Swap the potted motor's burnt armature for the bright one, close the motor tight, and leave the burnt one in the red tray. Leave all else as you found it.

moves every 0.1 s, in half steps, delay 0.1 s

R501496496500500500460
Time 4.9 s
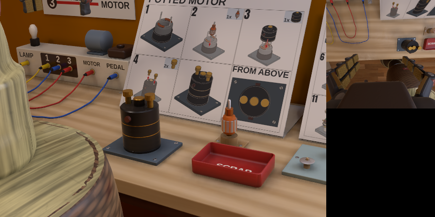C521 R445536488500600500585500447132e441409400

R510502490500518500460
R525512481500544500460
R543522469500574500500
R553528461500596500460
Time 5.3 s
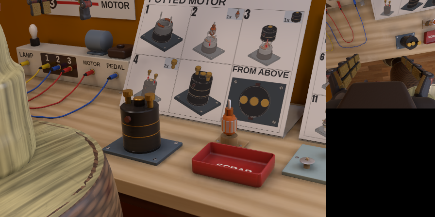C521 R449538486500600500567500426121e442409399

R560530456500608500460
R561530454498612499460
R561532454499612497460
R562534456499612497460
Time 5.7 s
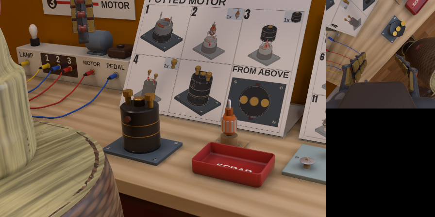C521 R461545477499600500496500400085e445410398

R562534456499610497460
R561532457499610497464
R561532454499612497500
R562532456501612498500
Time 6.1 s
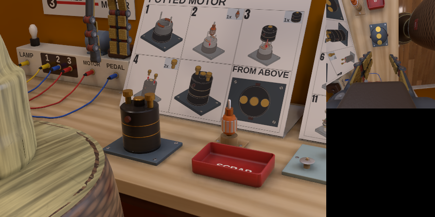C521 R474553469499600500426499432048e449411398

R562532456501612498500
R561534454499612497500
R556530461499602497500
R547524467499586497500
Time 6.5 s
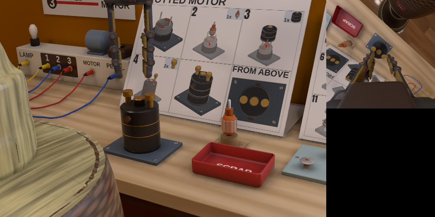C521 R484559462499600500400499494039e453412398

R531514476499558497500
R515504489499528497500
R503498495
hold
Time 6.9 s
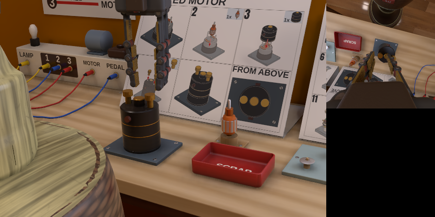C521 R490562458500600500404500529039e456413399

hold
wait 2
R502496497
hold
R501494496
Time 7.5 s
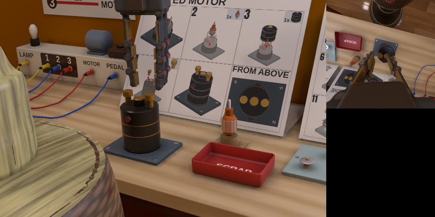C521 R490562458500600500404500528039e456413399

R501496496
hold
hold
R503510499500502500490
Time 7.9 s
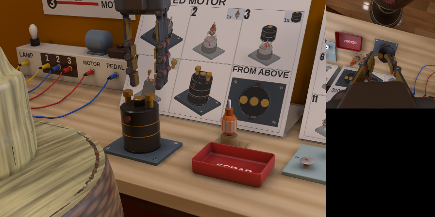C521 R490562458500600500404500528039e456413399

R503522499
R503530499499504502500
R503528499502506501500
R503516499
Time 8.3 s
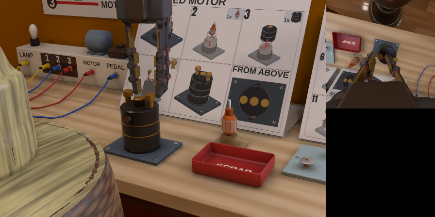C521 R491567458500600500405500531029e459415403

R501504496
hold
hold
hold
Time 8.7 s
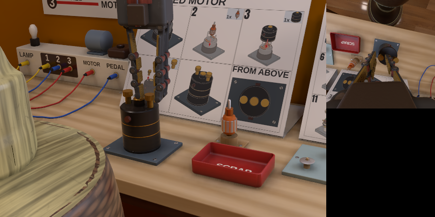C521 R491568458500600500405500532029e459416403

hold
hold
hold
R499498497500498500479
R499498497500496500500
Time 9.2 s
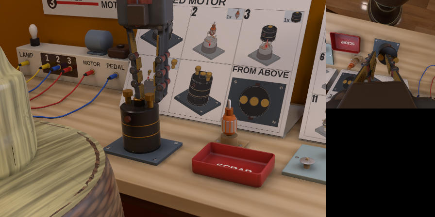C521 R491568458500600500405500531029e459416403

R499498497500492500500
R499498497500484500500
R499498497500444500500
R501496498500402500500
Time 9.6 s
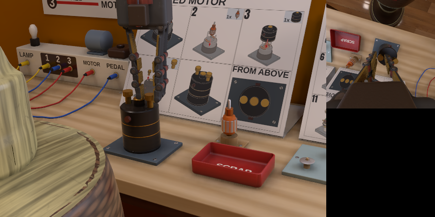C521 R490569458500600500401500515019e459416404

R502496497499376502500
R502496497501372503500
R502496497502372501500
R502496497502372501500
